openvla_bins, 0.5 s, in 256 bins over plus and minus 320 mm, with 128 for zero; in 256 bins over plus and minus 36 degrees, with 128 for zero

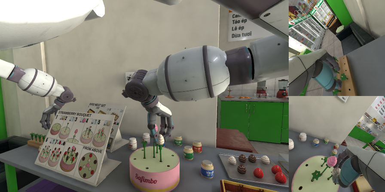R 64 173 584, 1 99 11, 77 -8 63, 21, tips 21 36 152, 34 76 154, 9 79 154. L -644 211 965, 1 100 -8, 99 -2 -12, 31, tips 21 -32 153, 34 -84 155, 9 -84 155. Base. Camera 417, -2 -100 -9

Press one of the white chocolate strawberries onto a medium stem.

128 126 128 129 128 128 12 129 128 128 128 128 128 128 128 128 128 128 128 128 128 128 67 128 128 128 128 128 128 128 128 128 128 128 128
